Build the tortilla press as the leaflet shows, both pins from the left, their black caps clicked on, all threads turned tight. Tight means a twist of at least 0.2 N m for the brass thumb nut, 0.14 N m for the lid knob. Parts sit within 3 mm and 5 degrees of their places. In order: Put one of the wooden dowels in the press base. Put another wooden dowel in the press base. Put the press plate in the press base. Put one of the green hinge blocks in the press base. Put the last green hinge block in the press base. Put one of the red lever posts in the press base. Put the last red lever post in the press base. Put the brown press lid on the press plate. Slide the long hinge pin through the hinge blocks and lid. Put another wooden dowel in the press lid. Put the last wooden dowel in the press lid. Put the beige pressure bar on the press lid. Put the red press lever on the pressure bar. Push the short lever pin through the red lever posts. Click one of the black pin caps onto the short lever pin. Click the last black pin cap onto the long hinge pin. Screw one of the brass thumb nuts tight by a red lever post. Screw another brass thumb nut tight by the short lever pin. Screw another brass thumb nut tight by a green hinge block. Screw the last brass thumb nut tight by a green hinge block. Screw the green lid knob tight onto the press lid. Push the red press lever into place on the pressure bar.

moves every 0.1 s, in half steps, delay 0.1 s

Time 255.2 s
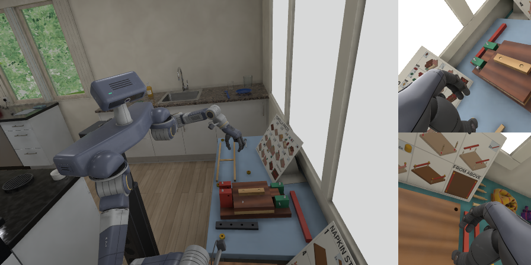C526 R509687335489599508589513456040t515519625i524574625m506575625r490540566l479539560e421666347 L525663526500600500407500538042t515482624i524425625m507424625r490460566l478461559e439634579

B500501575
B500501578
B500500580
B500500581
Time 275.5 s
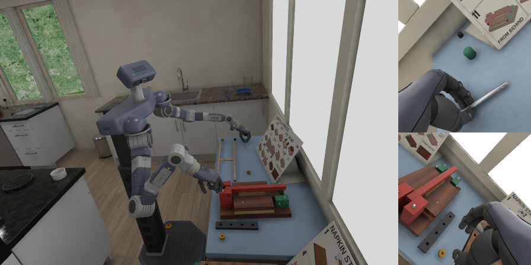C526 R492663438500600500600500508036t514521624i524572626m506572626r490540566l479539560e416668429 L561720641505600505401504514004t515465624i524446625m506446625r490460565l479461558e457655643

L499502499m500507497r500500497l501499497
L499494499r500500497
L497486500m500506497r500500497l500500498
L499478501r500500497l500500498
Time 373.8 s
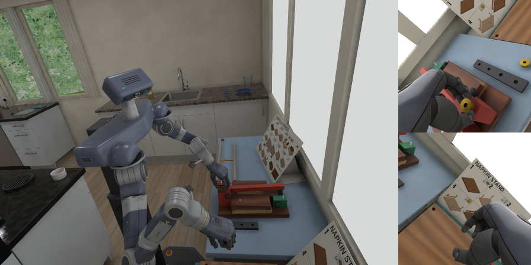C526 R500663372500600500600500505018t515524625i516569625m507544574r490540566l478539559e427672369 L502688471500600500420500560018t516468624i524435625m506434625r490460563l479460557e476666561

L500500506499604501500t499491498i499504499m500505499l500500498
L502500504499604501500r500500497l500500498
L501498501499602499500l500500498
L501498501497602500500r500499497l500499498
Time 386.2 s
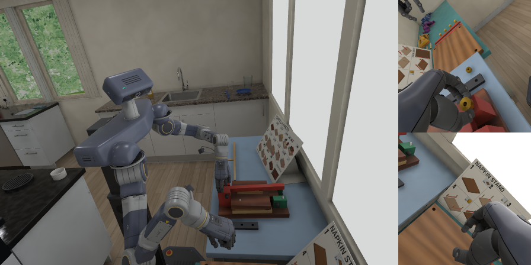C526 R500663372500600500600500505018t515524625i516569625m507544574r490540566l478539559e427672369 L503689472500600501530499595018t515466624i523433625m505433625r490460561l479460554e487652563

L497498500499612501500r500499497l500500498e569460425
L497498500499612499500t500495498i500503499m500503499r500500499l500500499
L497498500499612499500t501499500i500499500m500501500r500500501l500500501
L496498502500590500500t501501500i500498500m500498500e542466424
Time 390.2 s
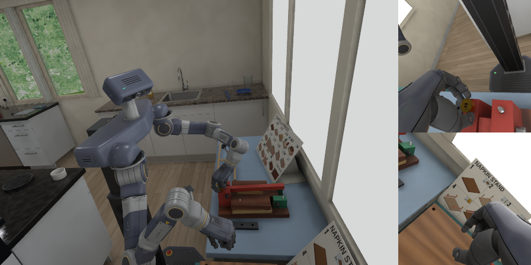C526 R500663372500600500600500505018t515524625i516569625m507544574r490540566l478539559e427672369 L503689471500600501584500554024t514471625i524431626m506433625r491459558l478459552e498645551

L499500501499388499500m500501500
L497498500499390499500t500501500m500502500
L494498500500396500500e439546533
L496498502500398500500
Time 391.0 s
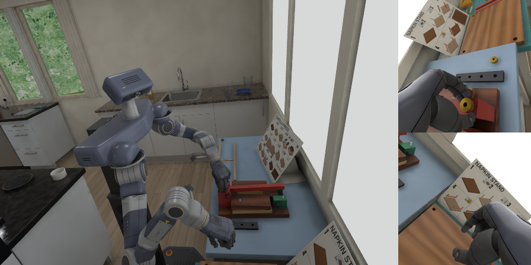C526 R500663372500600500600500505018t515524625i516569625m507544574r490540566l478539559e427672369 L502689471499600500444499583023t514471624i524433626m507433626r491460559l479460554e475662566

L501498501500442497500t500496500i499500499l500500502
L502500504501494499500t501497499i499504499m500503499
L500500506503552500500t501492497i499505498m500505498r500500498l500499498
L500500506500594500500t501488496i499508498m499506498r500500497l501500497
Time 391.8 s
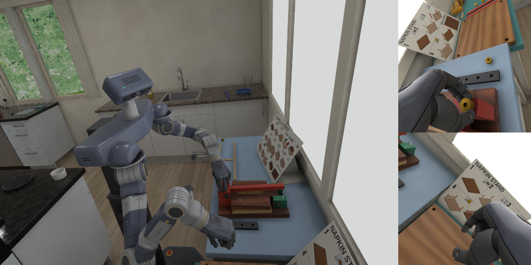C526 R500663372500600500600500505018t515524625i516569625m507544574r490540566l478539559e427672369 L502689471500600502480498598017t516467624i524436626m506434625r490460562l479461556e480654569

L503498503497606500500r500500497l500500498
L501498501499610501500
L501498501499614501500m501505498r500499497l500499498
L501498501499614501500t499492498i499506499e567462418
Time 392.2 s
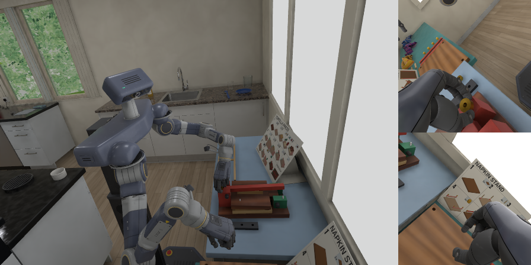C526 R500663372500600500600500505018t515524625i516569625m507544574r490540566l478539559e427672369 L503689471500600501546499589017t515467624i524436626m505434625r490460559l479461554e489650562

L500498500500612500500t500497499i500502499m500502499r500500499l501500500
L499498499499608499500t501500500i500499500m499500500r500501501l500501501e553460407
L499498499499574501500t500502500i500498500m499498500
L499498501500530500500i500497500r500500501
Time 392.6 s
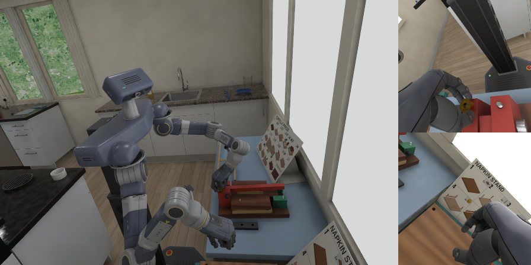C526 R500663372500600500600500505018t515524625i516569625m507544574r490540566l478539559e427672369 L503689471500600500598500517020t516469624i524435626m505433625r490460559l479461553e503641541

Lm500498500
Li500499500m500501500
L497500503500496500500
L496500502500462500500
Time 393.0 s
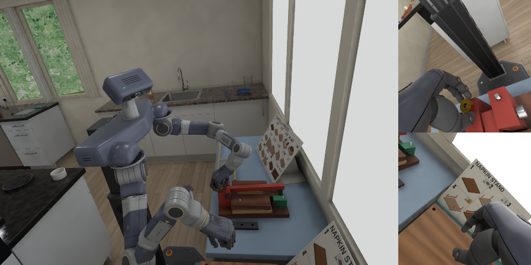C526 R500663372500600500600500505018t515524625i516569625m507544574r490540566l478539559e427672369 L503689471500600500599500511023t515470624i524433626m505432625r490460559l478461553e503641540

L496500502500418500500e466526570
L496498504500394500500
L497498506499388499500t501499500e441534588
L496498504499388499500
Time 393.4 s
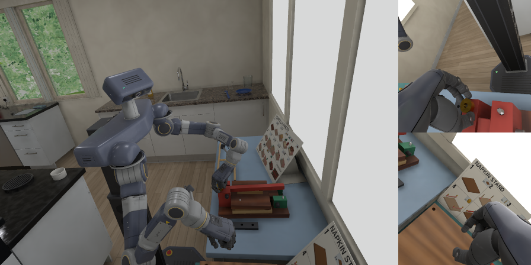C526 R500663372500600500600500505018t515524625i516569625m507544574r490540566l478539559e427672369 L503689471500600501575499566023t515471624i524433626m505433625r490460559l478461553e493647557

L496498502497388500500e435526571
L497498500499392501500e438528554
L496500502500396500500e438550524
L496500502500398500500
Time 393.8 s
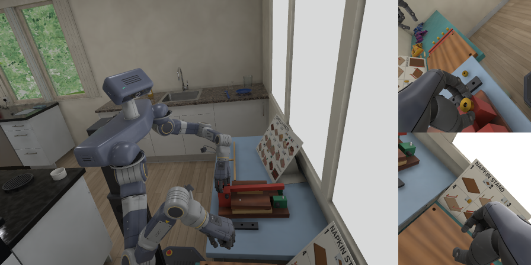C526 R500663372500600500600500505018t515524625i516569625m507544574r490540566l478539559e427672369 L503689471500600501503499600022t516470624i524433626m505433625r490460559l478461553e480655568

L497498500500398500500
L497498500500398500500t499497500i499506500m501500500r500500507l501500506
L497500500500392500500i499502500
L501498501500408500500
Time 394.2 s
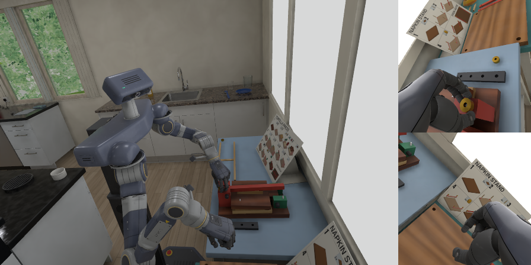C526 R500663372500600500600500505018t515524625i516569625m507544574r490540566l478539559e427672369 L502689471499600500433500574021t515469624i524434626m506432625r490460563l479461556e475667561

L501498501500452497500t501498499i499503499m500503499
L500500503501508499500t501494498i499506498m500505498r500499498l500500499
L499502504503564500500t502489497i499507498m500506498r500500497l500500497
L500500506500598500500t501490497
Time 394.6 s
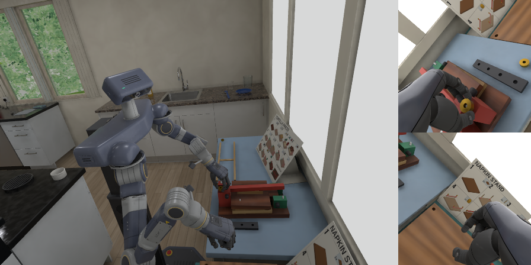C526 R500663372500600500600500505018t515524625i516569625m507544574r490540566l478539559e427672369 L502689471500600500416500554019t515469624i523435626m506433625r490460566l479461559e475669557

L500500506500604500500t500490497m500504499r500500497l501500497
L500500506500602500500t499491497r500500497
L500500503499602501500l501499498
L501498501497604500500r500500497l500500498
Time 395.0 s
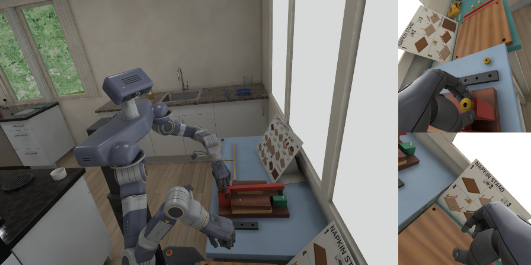C526 R500663372500600500600500505018t515524625i516569625m507544574r490540566l478539559e427672369 L502689471500600501474499597018t516467624i524435625m506434625r490460562l479461555e478657569

L501498501497608500500
L501498501499610501500r500500497l500500498
L500498500500610500500
L499498499500612500500t499494498i500504499m500503499e566462416
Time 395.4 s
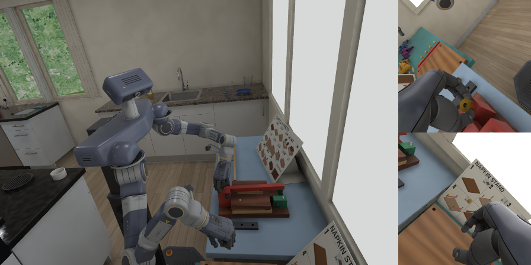C526 R500663372500600500600500505018t515524625i516569625m507544574r490540566l478539559e427672369 L503689471500600501560500580018t515467624i523436625m506434625r491460558l479461553e493648557

L499498499500612500500t500498500i500501500m500501500r500500501l500500501
L497498500499596499500t501500500i500499500m500499500
L496498502499518499500t500501500i500498500m500498500e510492484
L497500503500436500500
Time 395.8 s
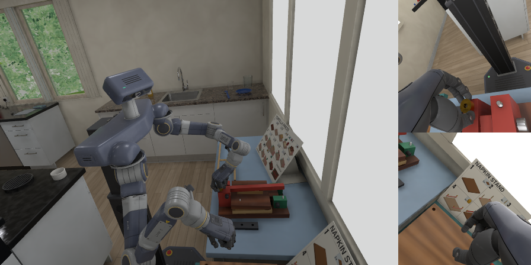C526 R500663372500600500600500505018t515524625i516569625m507544574r490540566l478539559e427672369 L503689471500600500597500524020t516469624i524435626m506434625r491460559l479460553e501643543

L497500506500396500500m500501500e450534585
L497500506500388500500
L496500504499388499500t500498499e434530581
L497498503499390499500
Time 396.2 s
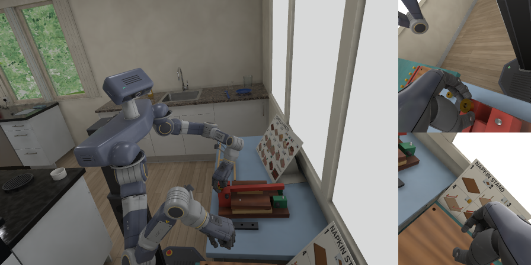C526 R500663373500600500600500505018t515524625i516569625m507544574r490540566l478539559e427672369 L503689471500600501556499583022t515470624i524434626m506433625r491460559l479460553e489650562

L499498501500392500500t500499500
L497500500500396500500m500503499e443544523
L496500502500398500500e449560498
L496500502500398500500t500503501i500502500m500501500r500500502l500501502
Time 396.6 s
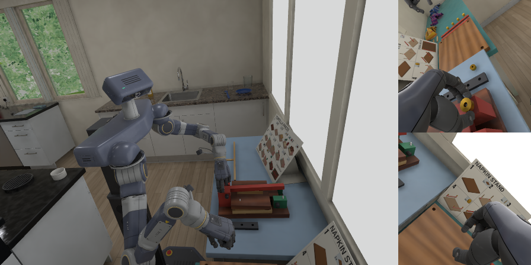C526 R500663372500600500600500505018t515524625i516569625m507544574r490540566l478539559e427672369 L502689471500600501489499599021t515470624i524433626m506433625r491460559l479460553e479655569

L499500501500396500500i500506500m500500501r499500507l500501506
L500498500500392500500t500501500i500501500m500501500
L500498503499416499500t501495499i499502499m500503499r500499504l500499503
L502498504500460497500t501490497i499504498m500506497r500499498l501499498
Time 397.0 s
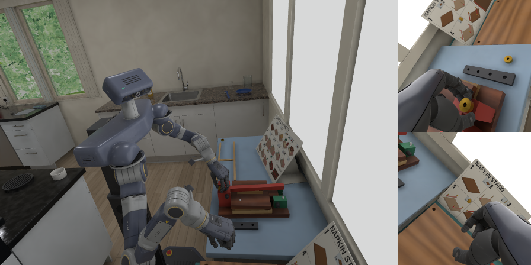C526 R500663372500600500600500505018t515524625i516569625m507544574r490540566l478539559e427672369 L502689471499600500423499563023t515472624i525435626m506431626r490460565l479462558e475668560

L500500506501520499500t501489497i499505498r500500497
L500500506501574499500t500494499i499504499m500503499r500500497
L500500506500600500500r500500497l500500498
L500500506500606500500t499494499i499505499l500500498
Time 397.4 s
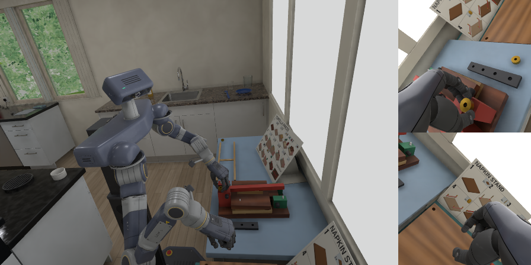C526 R500663372500600500600500505018t515524625i516569625m507544574r490540566l478539559e427672369 L502689471500600501435500576019t516468624i524434625m506434625r490460562l479461556e475664565

L502500504500604500500t499492498i499507498m500504499r500500497l500500498
L501498501499602501500t499493498r500500497l501499498
L501498501499604501500l500499498
L500498503497608500500r500499497l500499498
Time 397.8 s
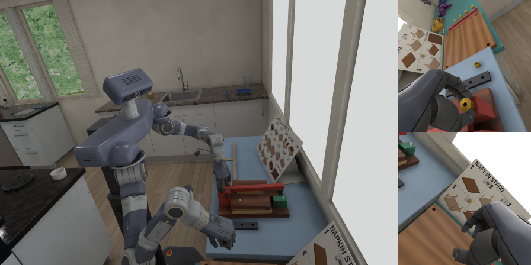C526 R500663372500600500600500505018t515524625i516569625m507544574r490540566l478539559e427672369 L502689471500600502506498600018t515467624i524434625m506434625r490460559l479460554e483653567

L499498501497610500500l500499498
L500498500499612501500
L500498500500612500500t501495498i499504499m500503499e567458415
L497498500499612499500t500498500i500501500m500501500r500500501l500500501
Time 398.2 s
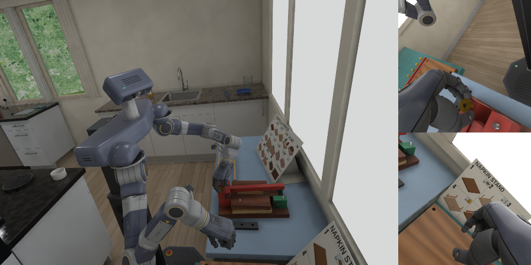C526 R500663372500600500600500505018t515524625i516569625m507544574r490540566l478539559e427672369 L503689471500600501571500571019t515468624i524435625m506434625r490459557l479459551e493648556

L497498500500598500500t500501500i500498500m500498500
L497498500500556500500
Li500498500m500498500
Li500501500m500501500
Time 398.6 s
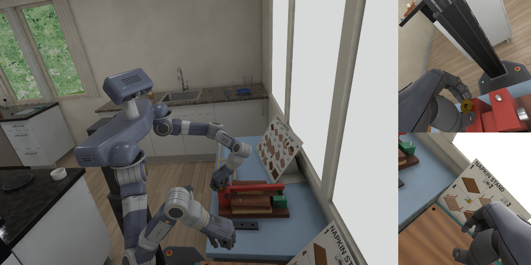C526 R500663372500600500600500505018t515524625i516569625m507544574r490540566l478539559e427672369 L503689471500600500599500512022t515470624i524434625m506433625r490459558l478459552e502642540

Li500501500
L497500503500486500500e497498511
L497500503500444500500
L499500504500406500500e460530580
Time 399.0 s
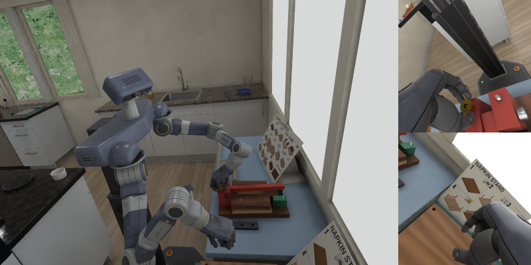C526 R500663372500600500600500505018t515524625i516569625m507544574r490540566l478539559e427672369 L503689471500600500598500521022t515470624i524434625m506433625r490459558l478459552e501643544

L497500506500390500500t500498499
L494500506499388499500t501498499e436534588
L496498504499388499500e431530578
L497498503500390500500
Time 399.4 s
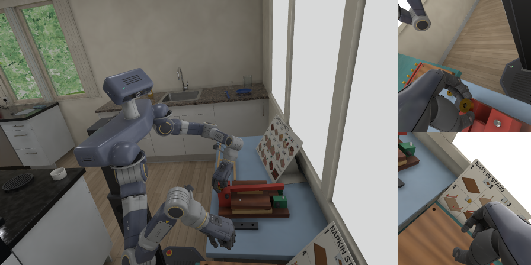C526 R500663372500600500600500506018t515524625i516569625m507544574r490540566l478539559e427672369 L503689471500600501561499579021t514469623i524434625m506432625r490459558l478459552e491649559

L499498501499396501500m500503499
L497500500500402500500
L497500500500402500500t500501501
L499500501500402500500t500503501m500502499r500501502l500501502
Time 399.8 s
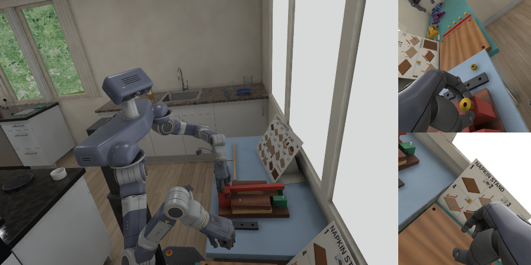C526 R500663372500600500600500505018t515524625i516569625m507544574r490540566l478539559e427672369 L502689471500600501487499599021t515469623i524433625m506432625r490459558l478459552e479655569

L499498501499398499500t500501501i499501500r500501508l501502507
L499498501500394497500t501496499i499503499m500503499r500501506l501502505
L499498501500418497500t501491498i499505499m500505499r499499501l501500501
L500498503500460500500t501491497r500500497l501500497e512516467
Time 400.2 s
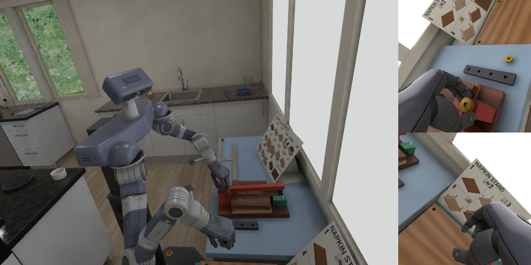C526 R500663372500600500600500505018t515524625i516569625m507544574r490540566l478539559e427672369 L502689471500600500423500563022t515470624i524433625m507432625r491460564l479461558e476665561

L500500503501518501500t500494498i499505499r500500497
L500500506503574500500t500496499i499503499r500500497l500500498
L499500507501600499500t500495499r500500497l500500498
L500500506500602500500t499494499i500504499l500500498
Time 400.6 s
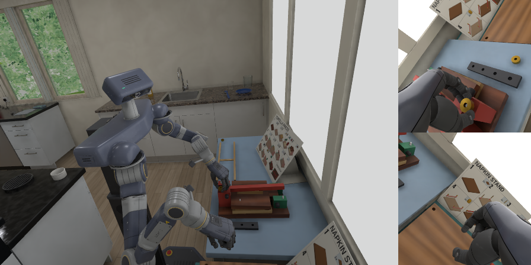C526 R500663372500600500600500505018t515524625i516569625m507544574r490540566l478539559e427672369 L502689471500600501428499569019t516468623i524435625m507434625r490460561l479461555e476664563

L499500504499600501500t499493498i499506499m500505498r500499498l500499498
L500500503499598501500
L500498503497598500500r499499498l500499499
L500498503497604500500r499499498l500499499
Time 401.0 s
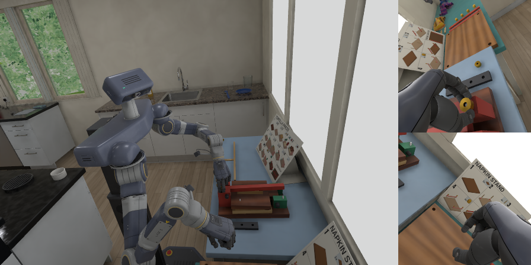C526 R500663372500600500600500505018t515524625i516569625m507544574r490540566l478539559e427672369 L503689471500600501503499600018t516467623i523435625m507433625r490459558l479460552e484650568

L500500503499610501500
L499498501500612500500t499494498r500498499l500499499e569468425
L497498500500612500500t499495499i500504499m500504499r500499500
L497498500500612500500t500498500i500501500m500501500e560464405
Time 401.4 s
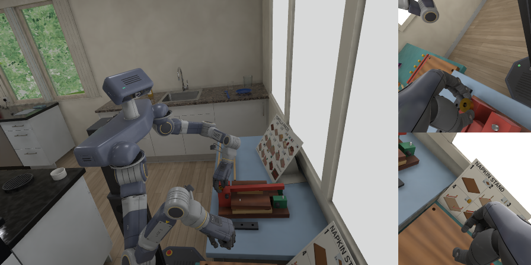C526 R500663372500600500600500505018t515524625i516569625m507544574r490540566l478539559e427672369 L503689471501600500567499574018t515467623i523435625m507433625r490458556l478459551e493646558

L497498500499596501500t501500500i500498500m500499500r500501500l500501501
L497500500500518500500m500498500r500501500
L499500501500436500500t500499499i500498500e473518552
L497500506500396500500m500501500
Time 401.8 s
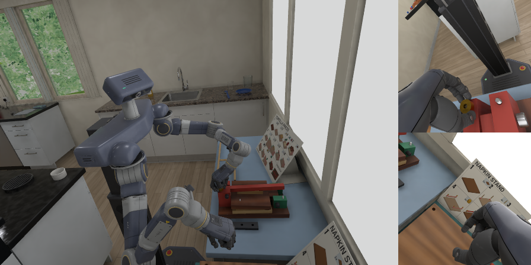C526 R500663372500600500600500505018t515524625i516569625m507544574r490540566l478539559e427672369 L503689471500600500596500528021t517470624i523434625m507433625r490458556l478459552e501642545

L496500507500388500500e440530589
L497498503499388499500e437526581
L499498501499390499500t500499500m500503500
L497500500500394500500m500503499e439532550
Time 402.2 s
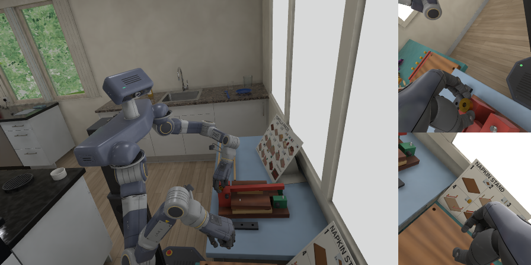C526 R500663373500600500600500505018t515524625i516569625m507544574r490540566l478539559e427672369 L503689472500600501537499593021t516468623i523433625m507432625r490458556l478459552e486649567

L496500502500396500500m500504499e443548525
L497500503500398500500
L497498503500398500500t499503501m500502500r500501502l501500502
L499498501500396500500t500499500i500502500m499503499r500501509l501502507
